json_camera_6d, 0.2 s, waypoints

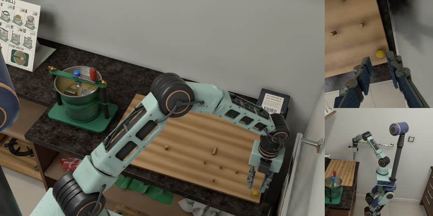R 320 258 1338, -2 71 70, 94 25 -22, 30. Base. Camera 2013, 2 -71 -71
{"arm": {"position": [0.320, 0.258, 1.338], "rotation": [0.339, -0.658, 0.673, 0.941, 0.255, -0.225], "gripper": 0.030}, "base": [0.000, 0.000, 0.000]}

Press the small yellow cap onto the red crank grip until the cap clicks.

{"arm": {"position": [0.323, 0.263, 1.342], "rotation": [0.339, -0.660, 0.671, 0.941, 0.249, -0.230], "gripper": 0.030}, "base": [0.000, 0.000, 0.000]}
